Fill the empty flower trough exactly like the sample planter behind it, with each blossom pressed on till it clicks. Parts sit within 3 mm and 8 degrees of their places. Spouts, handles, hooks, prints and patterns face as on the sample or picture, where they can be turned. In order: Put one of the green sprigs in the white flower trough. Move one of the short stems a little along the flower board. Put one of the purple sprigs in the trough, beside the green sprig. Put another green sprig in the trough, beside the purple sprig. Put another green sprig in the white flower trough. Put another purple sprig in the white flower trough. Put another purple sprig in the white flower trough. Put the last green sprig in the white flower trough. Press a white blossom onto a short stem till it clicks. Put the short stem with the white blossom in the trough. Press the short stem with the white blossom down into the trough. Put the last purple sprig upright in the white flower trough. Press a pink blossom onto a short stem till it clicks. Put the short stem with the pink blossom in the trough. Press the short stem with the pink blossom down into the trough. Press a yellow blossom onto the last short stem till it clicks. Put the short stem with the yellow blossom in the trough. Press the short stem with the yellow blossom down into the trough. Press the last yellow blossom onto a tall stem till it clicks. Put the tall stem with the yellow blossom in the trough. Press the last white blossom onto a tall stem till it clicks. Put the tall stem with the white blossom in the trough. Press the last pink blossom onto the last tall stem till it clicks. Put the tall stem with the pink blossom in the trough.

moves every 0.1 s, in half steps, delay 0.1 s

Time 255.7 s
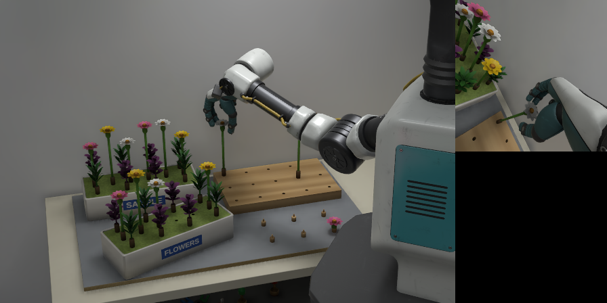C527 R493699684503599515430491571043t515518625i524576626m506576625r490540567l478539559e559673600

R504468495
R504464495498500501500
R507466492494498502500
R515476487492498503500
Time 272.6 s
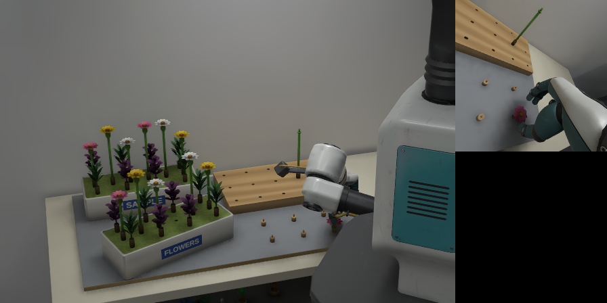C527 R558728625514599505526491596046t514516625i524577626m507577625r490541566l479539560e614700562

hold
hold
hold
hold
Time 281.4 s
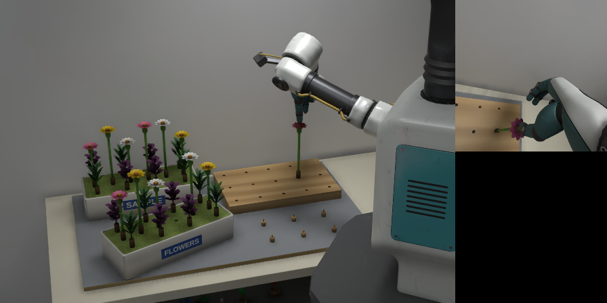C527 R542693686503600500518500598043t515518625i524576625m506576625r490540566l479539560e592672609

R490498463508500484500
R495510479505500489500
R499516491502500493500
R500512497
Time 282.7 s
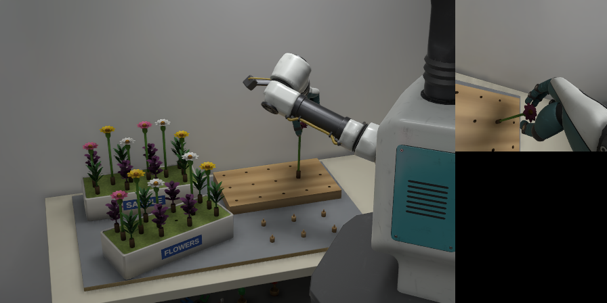C527 R541700679514599506517492598032t515522624i524568625m506571625r490540566l479539560e588680602

R499504496t500503500
Rt500503500
R500496497t500501500l500500499
R500492497t500502500l499500500
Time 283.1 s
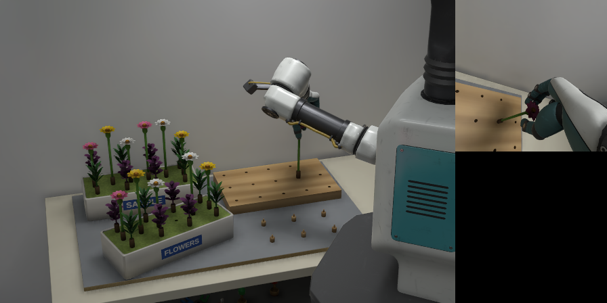C527 R541702679514599506517491598026t515526624i524566625m506566625r490540566l479539560e588681601

R500486497t499500500i500499500m500499500l500500499
R500480497t500499500i500501500m501500500l500500501
R500476497t500501500i500499500m500499500r500500499l501500500
R500482497i499500500m500501500r499500500
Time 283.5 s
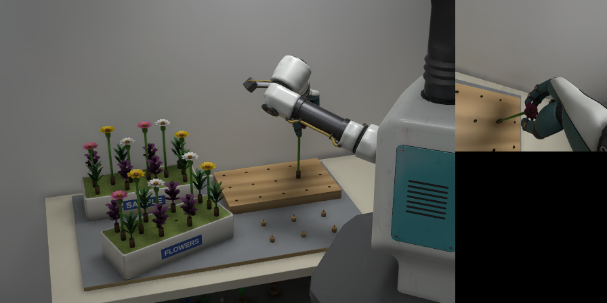C527 R541700679514599506517492598025t515526624i524566625m506566625r490540566l479539559e588680602

Rt500501500i500499500m500499500
Rt500501500r500500499l500500499
hold
hold
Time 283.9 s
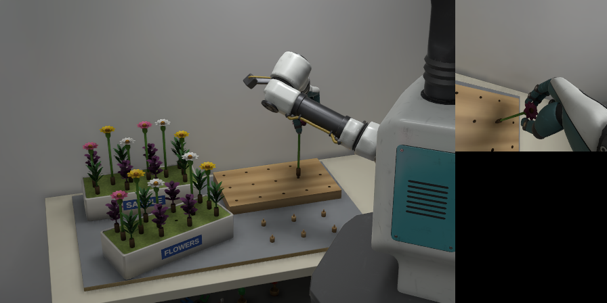C527 R541698679514599506517492598024t515527624i524566625m507565625r490540566l479539559e588680602

R503516500494500509500l500500499
R505534504490500517500
R507538502491500514500
R504532499m500501500r500500501l500500501
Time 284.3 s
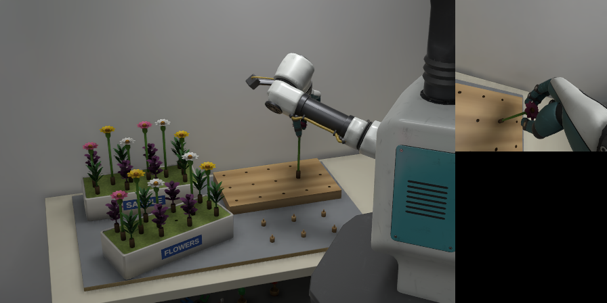C527 R541702679508600503518496598023t515527624i524566625m507565625r490540565l479539558e592679603

R500518497
hold
Rr500500501
hold
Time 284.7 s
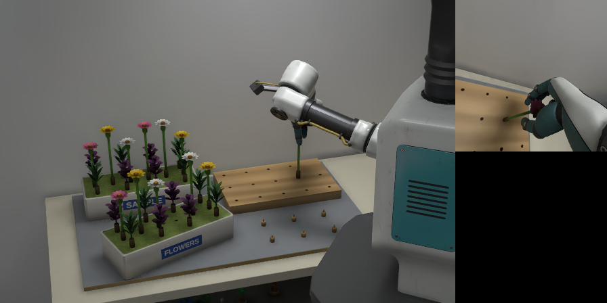C527 R541707680505600500518499598023t515527624i524565625m507566625r490540565l478539559e594679603

hold
Rt500505500i500495500m500495500
R500498497
Ri500495500m500495500
Rt500504500i500495500m500495500
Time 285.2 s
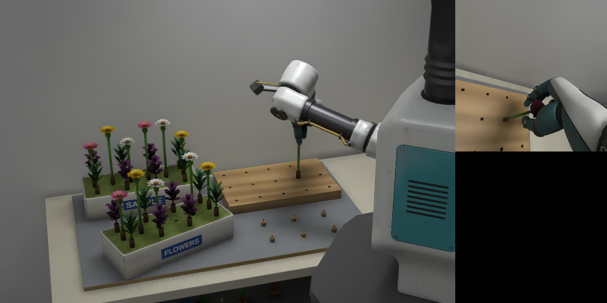C527 R541707680505600501518499598015t515531624i524561625m507562625r490540566l478539559e594679603

Rt500504500i500495500m500495500
Rt500504500i500495500m500495500
Rt500504500i500495500m500494500
Rt500504500i500495500m500494500
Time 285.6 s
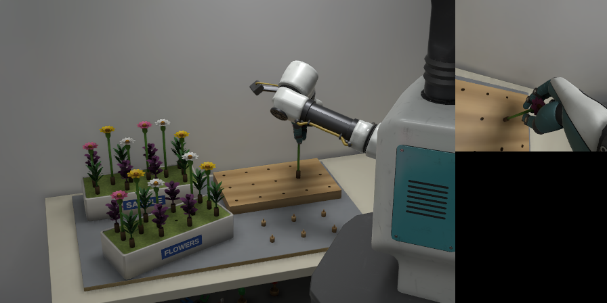C527 R541707679505600501518499598005t515536624i524556626m507556626r490540566l478539559e594679603

Rt500501500i499499500m500499500
Rt501505498i499497498m499499498r500500499
Rt501510496i498495497m499498497r500500497l501500497
Rt501511496i499495498m499497498
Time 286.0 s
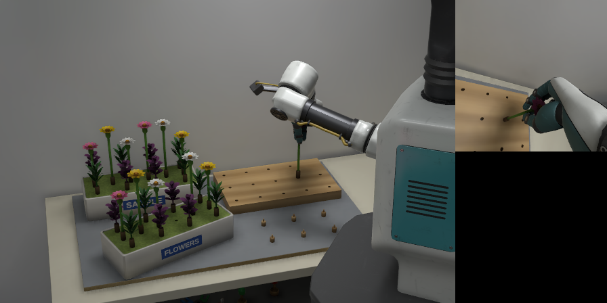C527 R541707679505600501518499598001t515537624i524554625m506552624r490540566l478539559e594679603

Rr500500497
Rt501507498i499496499r500500497l501501498
Rl501501498
Rr500500497l500500498
Rt502508498i499495499m500499500r500500497l500500498
R500494497
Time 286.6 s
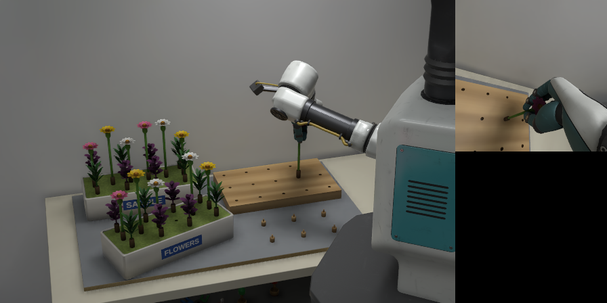C527 R541707679505600500518499598000t515539623i523553625m505550623r490540561l479540555e594679603

R500484497i499495498r500501497l500501498
R500468497
R495452496502498499500
R490440493502496499500r499501499l500501499
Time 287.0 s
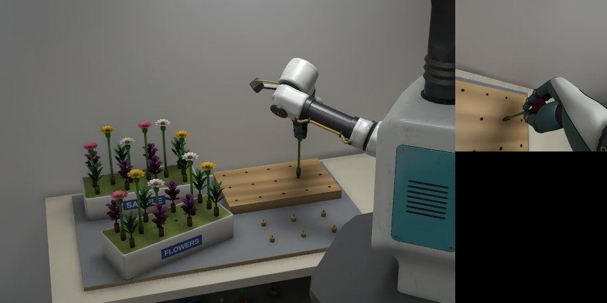C527 R541704679505600500518499598000t515539624i524553625m505550623r491541557l479541552e594678603

R473436487500492500500
R452438478500490500500
R430440472500486500500r500501499
R415438465500482500500
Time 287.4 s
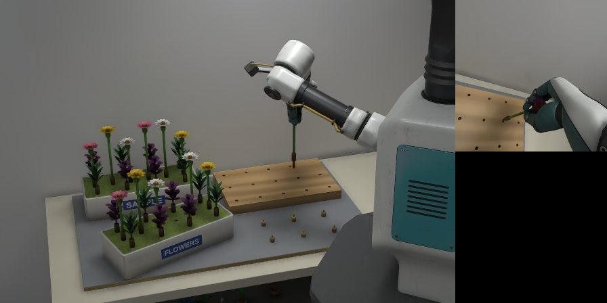C527 R536692677506600501513498599000t515540623i524553625m505550623r490542557l478541551e588677605

R411438463500480500500
R409438460500480500500
R413438459500478500500
R414438457500476500500
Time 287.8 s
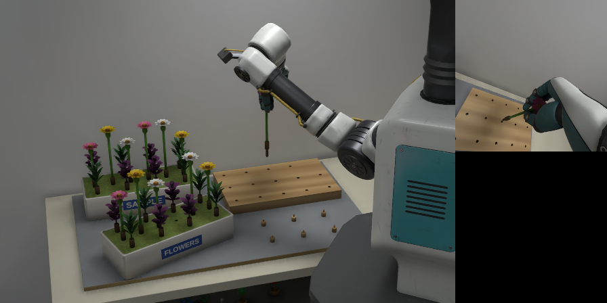C527 R518680671505600502500498600000t515540623i524553625m505550623r490542556l478542551e566676600

R417438451500476500500
R420436445500476500500
R424436439501474502500
R428436436501474502500
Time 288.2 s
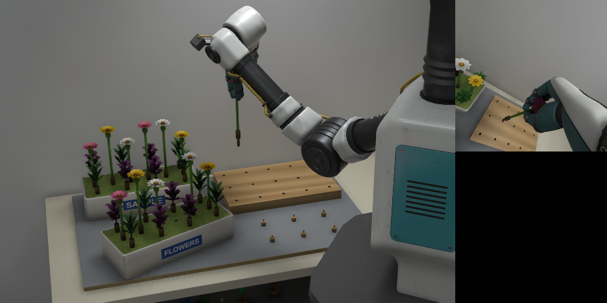C527 R501668661505600502483498599000t515540623i524553625m505550623r490542556l478542551e548671594

R434436430500474500500
R440438425500474500500
R444438420498474501500
R447438417498474501500
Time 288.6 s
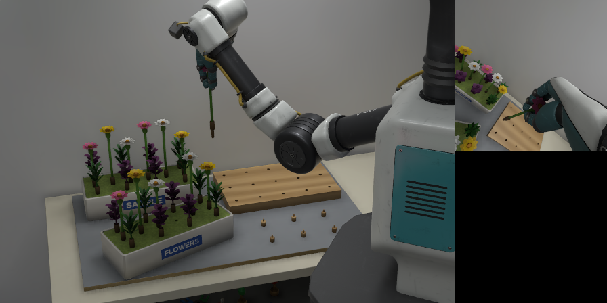C527 R486656648505600504465498594000t515540623i524553625m505550623r490542556l478542551e534664586

R449444413500474500500
R451454409500474500500
R455474414500478500500
R461496427500480500500
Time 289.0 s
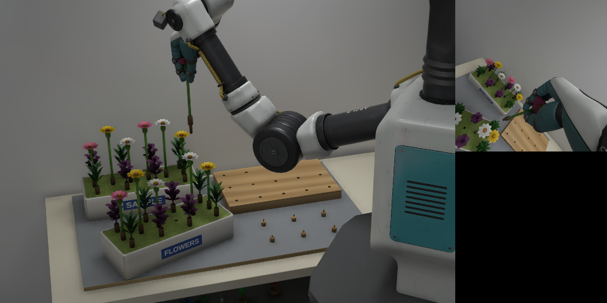C527 R475645631504600504448498586000t515540623i524553625m505550623r490542556l478542551e524658575

R469526441500482500500
R478556457498482501500
R488580469498482501500
R493598480500480500500
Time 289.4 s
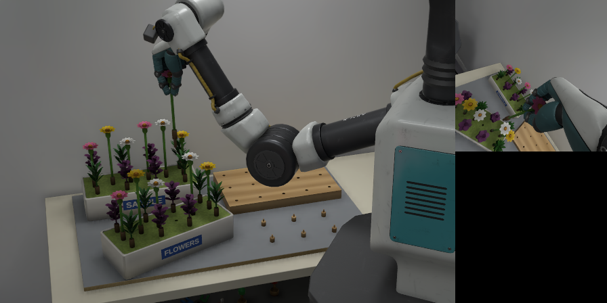C527 R468650618503600505437498578000t515540623i524553625m505550623r490542556l478542551e521662566

R496606488500480500500
R500610493500480500500
R500600497500484500500
R500588497500486500500
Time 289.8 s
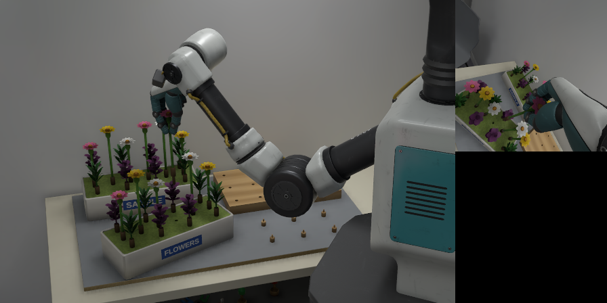C527 R467671616503600505427499568000t515540623i524553625m505550623r490542556l478542551e530676561

R500568497501490502500
R502548496501494502500
R502528496
R500508497500498500500
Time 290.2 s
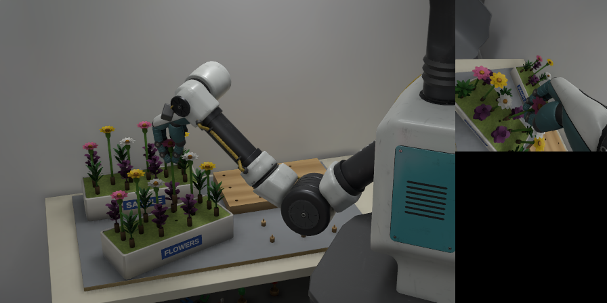C527 R467687616502600505422498562000t515540623i524553625m505550623r490542556l478542551e537684560

hold
R502496499
hold
hold
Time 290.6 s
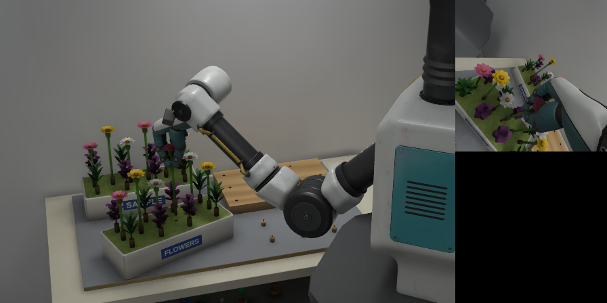C527 R467689616502600505421498562000t515540623i524553625m505550623r490542556l478542551e538685560

hold
R499504496
R501514494
R501520494
R500516497
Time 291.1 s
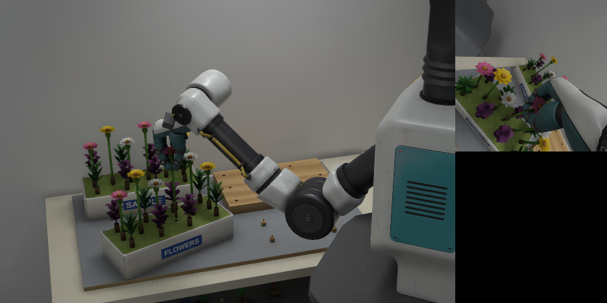C527 R467691616502600505421498562000t515540623i524553625m505550623r490542556l478542551e538685559

R500508497
hold
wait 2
R503500498t501504499i499498500
R503504498t501500500i500499500
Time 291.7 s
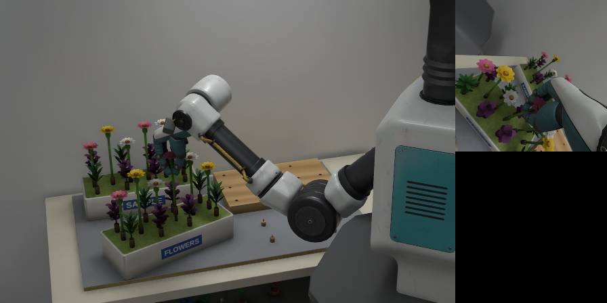C527 R467693616502600505421498562000t515540623i524553625m505550623r490542556l478542551e540686559

Rt500498500i500502500m500502500
Rt500496500i500504499m500505500
Rt500490500i501511500m500514501r500499502l500499501
R500494497t500478500i500522500m500519501r500497503l500499504
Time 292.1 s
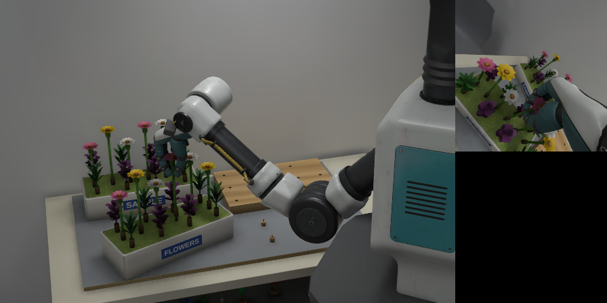C527 R467694616502600505421498562001t515537624i524555625m505551623r490542556l478542551e540687558

R500488497t500482501i500518501m500520502r500499506l500499503
R499482496t500489500m501514501r500499504l501499506
R501482494r500500503
R501486494r500500502
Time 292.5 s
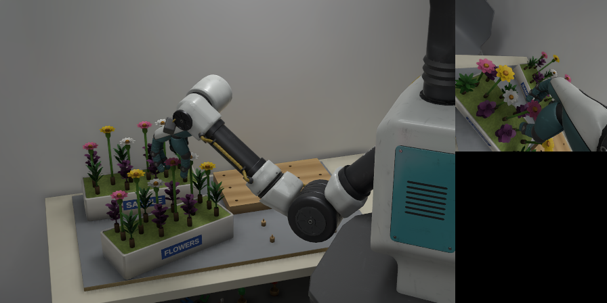C527 R467693616502600505421498562042t515518624i524575626m506573625r490540561l478540555e539686559

Rr500500502l500500502
R500494497r500500502
Rr500500502
Rr500500502
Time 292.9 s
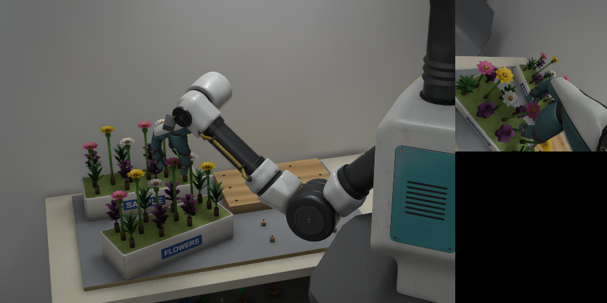C527 R467691615502600505421498562044t515517624i524576626m506576625r490540564l479540559e539686559

hold
Rl500499500
hold
hold
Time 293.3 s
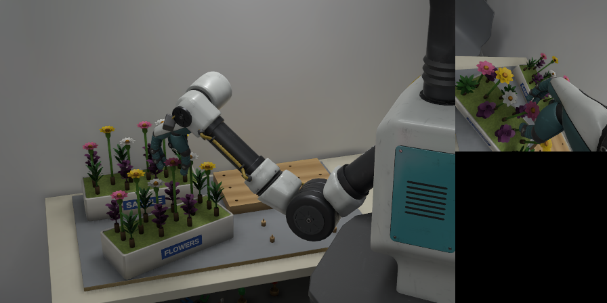C527 R467691615502600505421498562044t515517624i524576626m506576625r490540566l479539559e539686559

hold
hold
R500496497
hold
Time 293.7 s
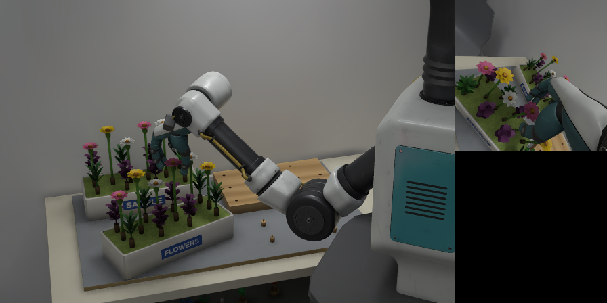C527 R467691615502600505421498562044t515517624i524576626m506576625r490540566l478539559e539686559

hold
hold
hold
hold
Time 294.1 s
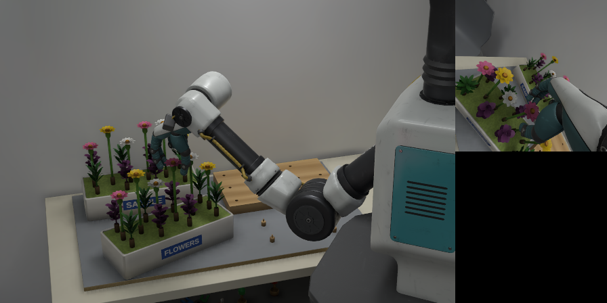C527 R467691615502600505421498562044t515517624i524576626m506576625r490540566l478539559e539686559

hold
hold
hold
R500480497t500497500i500504499m500504500
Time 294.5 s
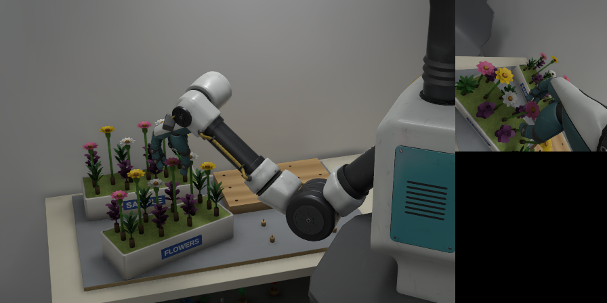C527 R467691615502600505421498562044t515517624i524576626m506576625r490540566l478539559e539686559

R502462496t500491500i500510499m500510500
R510442493i500509500m500509500
R522436489
R535430484
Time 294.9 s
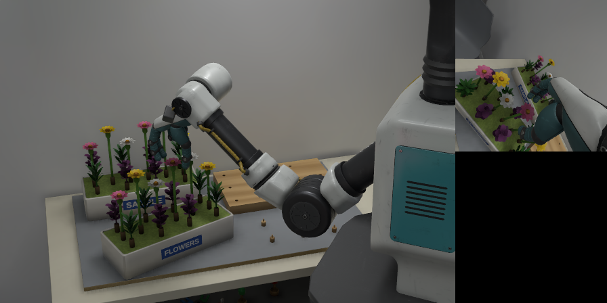C527 R468685615502600505421498562058t515511624i524584625m507584625r490540566l478539559e537684559

R543434478
R542442479
R534456482
R522480489
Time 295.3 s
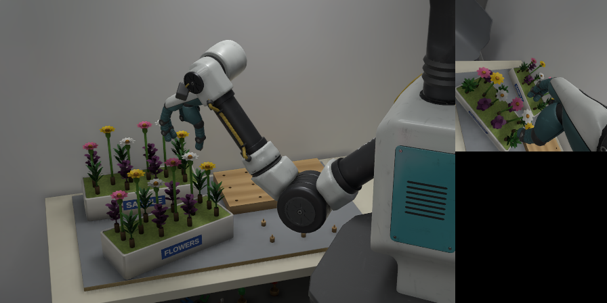C527 R475673612502600505421498562062t515508624i524586625m507586625r490540566l478539559e534681560

R514500492
R506506495
hold
hold
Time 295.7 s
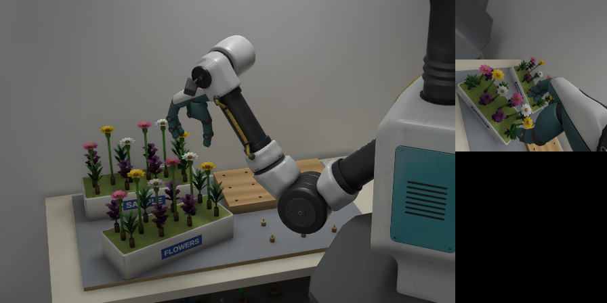C527 R479671610502600505421498562062t515508624i524586625m507586625r490540566l478539559e535682559

hold
hold
hold
hold
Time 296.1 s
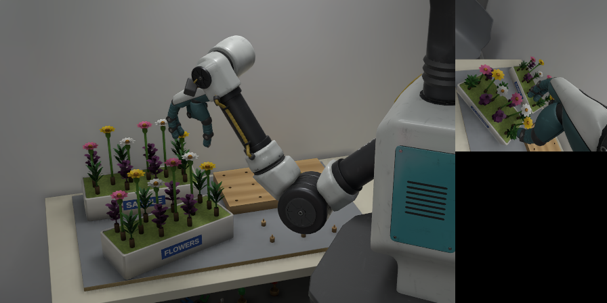C527 R479671610502600505421498562062t515508624i524586625m507586625r490540566l478539559e535682559

hold
hold
hold
hold
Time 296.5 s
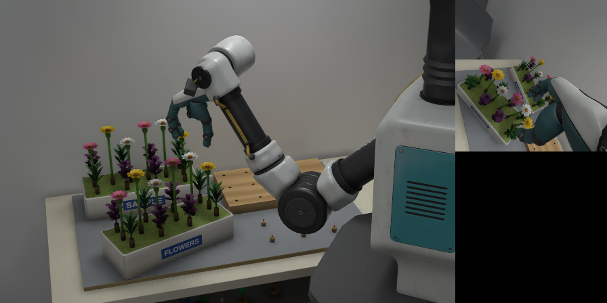C527 R478671610502600505421498562062t515508624i524586625m507586625r490540566l478539559e535682559

hold
hold
hold
hold
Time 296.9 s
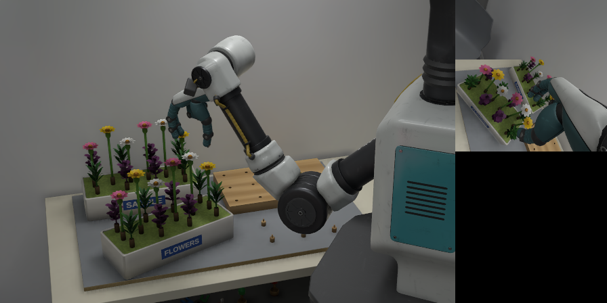C527 R478671610502600505421498562062t515508624i524586625m507586625r490540566l478539559e535682559

hold
hold
hold
hold
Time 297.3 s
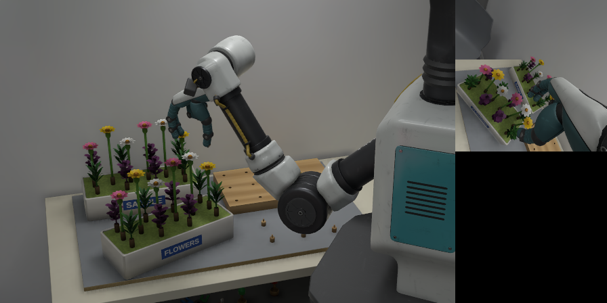C527 R478671610502600505421498562062t515508624i524586625m507586625r490540566l478539559e535682559

hold
hold
hold
hold
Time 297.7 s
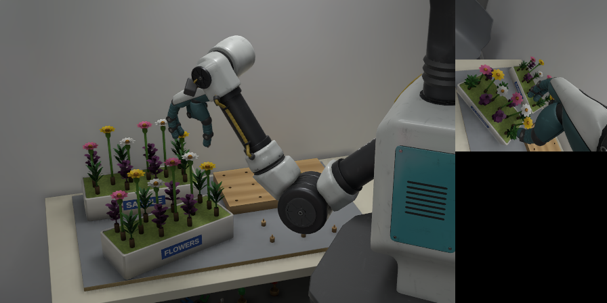C527 R478671610502600505421498562062t515508624i524586625m507586625r490540566l478539559e535682559

hold
hold
hold
hold
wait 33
done
